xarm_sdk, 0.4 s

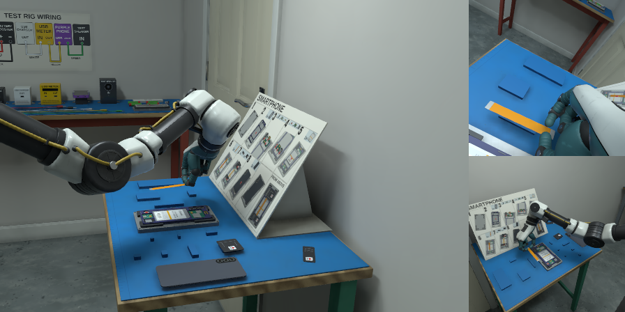R 569 -361 60, -17 16 -97, 77 64 -3, 2, tips 17 34 106, 18 58 108, 6 44 67, -10 42 60, -22 40 54. Base. Camera -438 -890 480, 89 35 -28, 38 -92 4
arm.set_servo_cartesian([569.2, -361.4, 59.7, -178.0, -13.3, 129.5])
arm.set_gripper_position(18)
arm.move_thumb(17.5, 33.7, 106.4)
arm.move_index(18.3, 57.6, 108.2)
arm.move_middle(6.2, 44.0, 66.6)
arm.move_ring(-10.2, 41.5, 59.7)
arm.move_little(-21.9, 40.0, 53.9)
base.move(0.0, 0.0, 0.0)

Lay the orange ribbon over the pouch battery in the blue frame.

arm.set_servo_cartesian([509.2, -397.0, 38.3, -174.1, -17.2, 128.4])
arm.set_gripper_position(0)
arm.move_thumb(17.7, 37.3, 104.8)
arm.move_index(19.2, 53.8, 106.4)
arm.move_middle(6.2, 44.5, 65.2)
arm.move_ring(-10.2, 42.0, 58.1)
arm.move_little(-21.3, 41.1, 52.3)
base.move(0.1, -0.1, 0.0)
